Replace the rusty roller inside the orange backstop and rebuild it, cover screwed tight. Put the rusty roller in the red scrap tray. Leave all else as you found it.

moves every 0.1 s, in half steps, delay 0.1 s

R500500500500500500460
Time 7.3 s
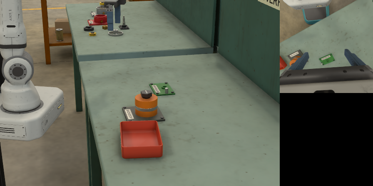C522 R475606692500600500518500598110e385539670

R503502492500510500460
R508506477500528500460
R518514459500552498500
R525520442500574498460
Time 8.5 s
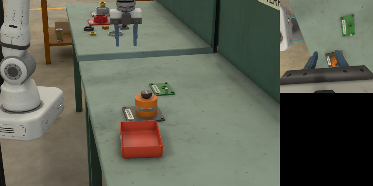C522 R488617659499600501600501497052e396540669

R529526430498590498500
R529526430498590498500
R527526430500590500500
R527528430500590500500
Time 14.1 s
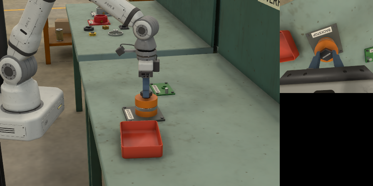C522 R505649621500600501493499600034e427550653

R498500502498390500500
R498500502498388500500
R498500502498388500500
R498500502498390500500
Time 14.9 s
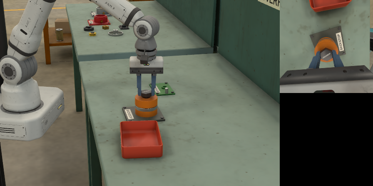C522 R505649621500600501401500490034e427550652

R495498503498392500500
R495498503500398500500
R493498503500410500500
R493498503500444500500
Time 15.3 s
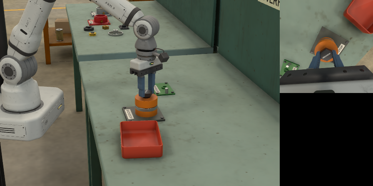C522 R506649621500600500435500424034e427550653

hold
hold
R493500503500500500500
R493500503500500500517
hold
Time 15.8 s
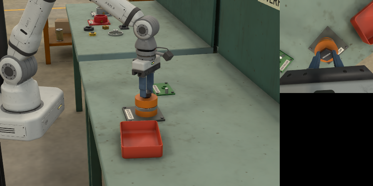C522 R506649621500600500448500414034e427550653

hold
R500498500
R502498500500506500500
R500498500500534500500
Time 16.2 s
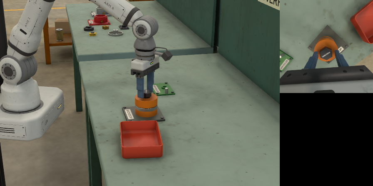C522 R505649621500600500448500414051e426550653

R500500500500568500500
R500500500500594500500
R500500500500606500500
R500500500500610500500
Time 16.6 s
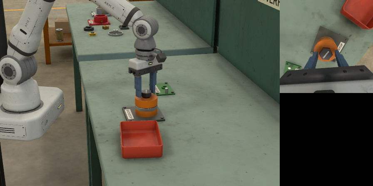C522 R505649621500600500417500444051e426550653

R500500500500612500500
R500500500500614500500
R500500500500614500500
R500500500500612500500
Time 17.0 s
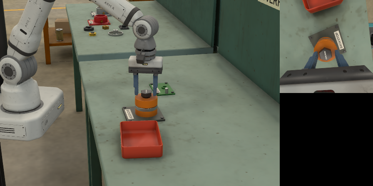C522 R505649621500600500402500521051e427550653

R500498500500612500500
R498498500500612500500
R498500500500612500500
R500500500500612500500
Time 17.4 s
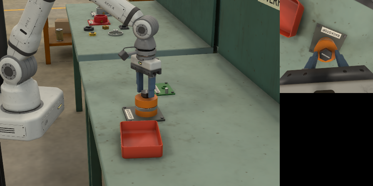C522 R505649621500600500448500586051e426550653

R500500500500614500500
R500500500500614500500
R500500500500612500500
R500500500500612498500
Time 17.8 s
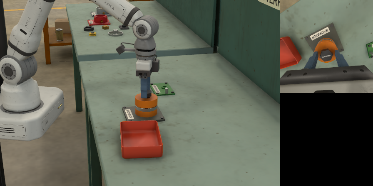C522 R505649621500600500527500596051e427550653

R500498500500612498500
R498498500500612500500
R500500500500612500500
R500500500500614500500
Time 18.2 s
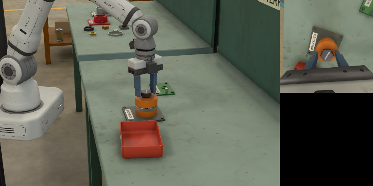C522 R505649621500600500589500546051e426550653

R500500500500614500500
R500500500500612500500
R500500500500610498500
R500498500500606498500
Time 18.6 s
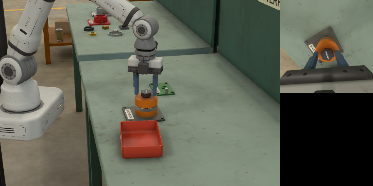C522 R505649621500600500594500467051e427550653

R500498500500594500460
R500500500500566500460
R500500500500538500460
R498500500500516500460
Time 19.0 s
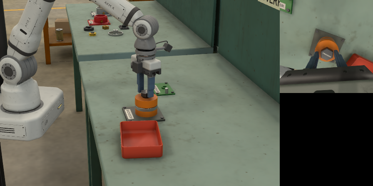C522 R505649621500600500555500416042e426550653

R497500504500504500465
hold
hold
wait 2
R497500504500464500500
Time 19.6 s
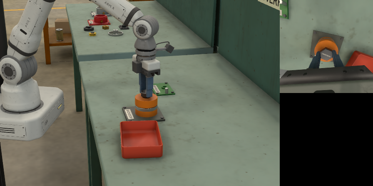C522 R505649621500600500548500412034e427550653

R497500504500428500500
R497500504500402500500
R497500504500390500500
R497500504500384502500
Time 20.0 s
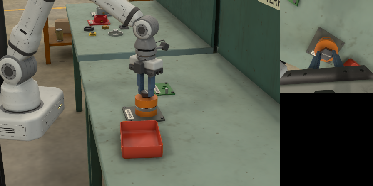C522 R505649621500600500580500440034e426550653

R497500504500384502500
R497500504500382502500
R495500503500382502500
R495500503498382502500
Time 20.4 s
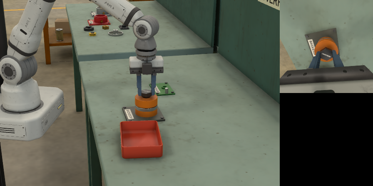C522 R505649621500600501598500518034e427550653

R495500503498382502500
R495500503498382502500
R495500503500384502500
R496500501498384502500
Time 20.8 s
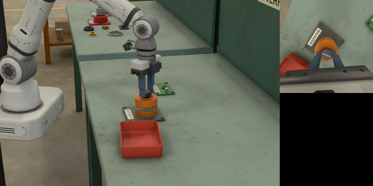C522 R506649621500600501553499585034e427550653

R496500501498382502500
R496500501498382502500
R496500501498382500500
R496500499498382500500
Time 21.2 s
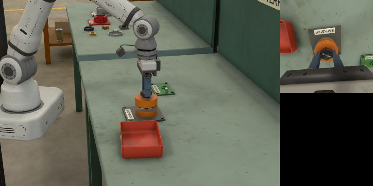C522 R506649621500600501473499596034e427550652

R496500499498382500500
R496498499498382500500
R496496499498382500500
R496496497498382500500
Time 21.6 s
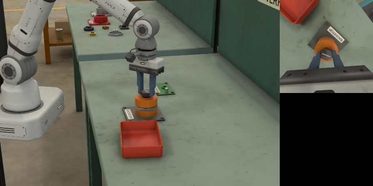C522 R506649621500600501411499545034e427550653

R498494498498384500500
R498494498498384500500
R498492498498384498500
R498490498498390498500
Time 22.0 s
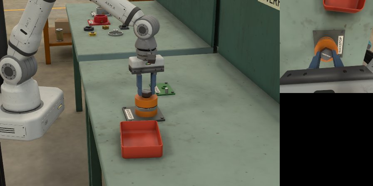C522 R505649621499600501407500464034e427550653

R500490498498406498500
R500490498498442498500
hold
hold
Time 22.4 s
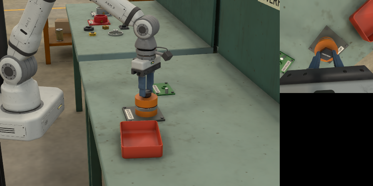C522 R505649621499600500446500416034e427550653

R500490498498498498500
hold
hold
R500490498498500498517
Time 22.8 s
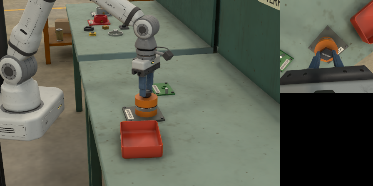C522 R505649621499600500448500414034e427550653

hold
hold
hold
hold
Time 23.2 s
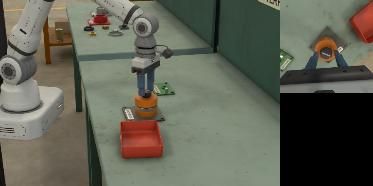C522 R505647621500600500448500414051e426550653

hold
R500500502500506500500
R500500502502534500500
R500500500502568500500
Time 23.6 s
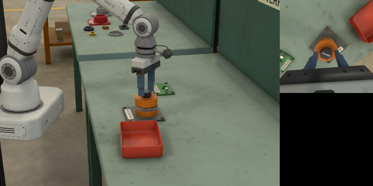C522 R505647621500600500445500417051e426550653

R500500498500592500500
R500500500500606500500
R500500502500612500500
R498500500500612500500
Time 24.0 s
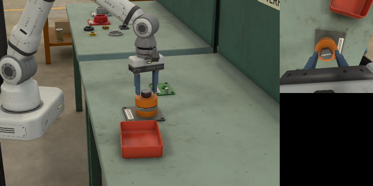C522 R505648621500600500404500470051e426550653

R500500500500612500500
R500502500500614500500
R500502500500614500500
R500500500500612500500
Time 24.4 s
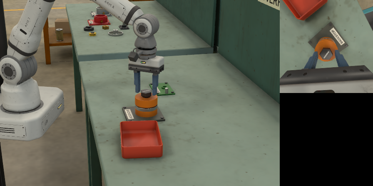C522 R505648621500600500413500550051e426550653

R500500500500612500500
R500500500500612500500
R500500500500612500500
R498500500500614498500
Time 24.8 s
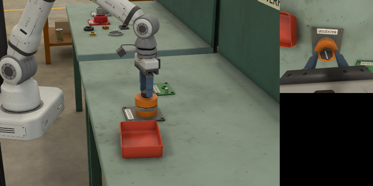C522 R505648621500600500476500597051e427550653

R500500500500614498500
R500500500500612500500
R500502500500612500500
R500502500500612500500
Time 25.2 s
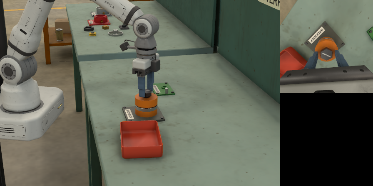C522 R505648621500600500555500584051e426550653

R498500500500612500500
R500500500500614498500
R500500500500614498500
R500500500500612498500
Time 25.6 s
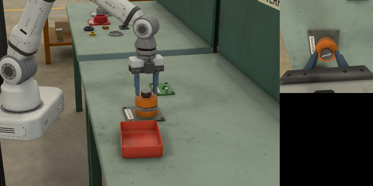C522 R505648621500600500599500517051e427550653

R500500500502612500500
R500500500502612500500
R498500500500606500500
R500500500500594500460
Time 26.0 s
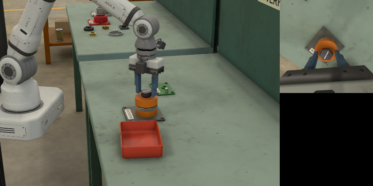C522 R505649621500600500580501440051e427550653

R500500502500566500460
R500500500500538500460
R500500500500516500460
R500500500500504500464
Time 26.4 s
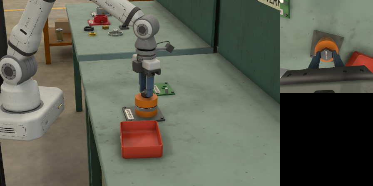C522 R505649621500600500549501413035e427550653

hold
R500500500500500500500
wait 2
R500500500500466500500
R500500500500428500500
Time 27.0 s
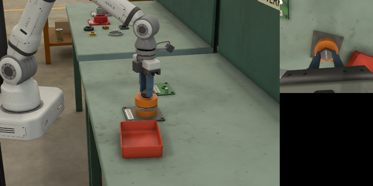C522 R505649621500600500550501413034e427550653

R500500500500402500500
R500500500500392500500
R500500500500386500500
R500500500500386500500
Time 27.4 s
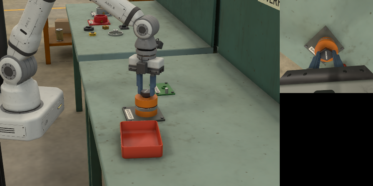C522 R505649621500600500594500467034e427550653

R500500500500386500500
R498500500500386500500
R498500500500384500500
R498500500500384500500
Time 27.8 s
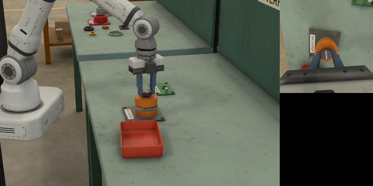C522 R505649621500600500588500548034e427550653

R498500500500384500500
R498500500500386500500
R498500500500386500500
R498500500500386500500
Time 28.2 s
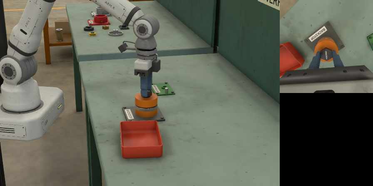C522 R506648621500600500524500597034e427550653

R498500500498384500500
R498500500498384500500
R498500500498386500500
R498500500498386500500
